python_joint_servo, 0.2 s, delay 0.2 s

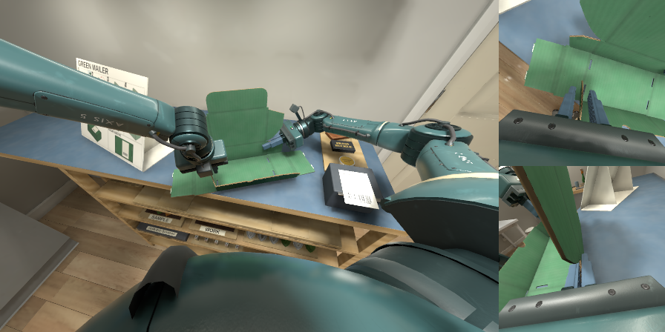R joints 67 59 -84 69 -20 68 -100, 524 -260 48, 13 94 -33, 99 -14 -2, 3. L joints 124 1 -125 104 -87 48 -86, 448 -43 78, 38 -9 -92, -12 -99 5, 24. Torso joints 406. Base. Head -22 46. Camera 104 -30 430, 65 -26 -72, -37 -93 0
right.servo_j([1.167, 1.032, -1.470, 1.201, -0.352, 1.189, -1.753])
right.gripper.move(0.003)
left.servo_j([2.164, 0.016, -2.190, 1.818, -1.524, 0.843, -1.503])
left.gripper.move(0.024)
torso.move(0.406)
base.move(0.000, 0.000, 0.000)
head.move(-0.380, 0.801)

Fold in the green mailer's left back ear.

right.servo_j([1.166, 1.033, -1.470, 1.196, -0.354, 1.190, -1.760])
right.gripper.move(0.000)
left.servo_j([2.022, 0.445, -2.158, 1.803, -1.447, 0.539, -1.851])
left.gripper.move(0.008)
torso.move(0.405)
head.move(-0.378, 0.799)
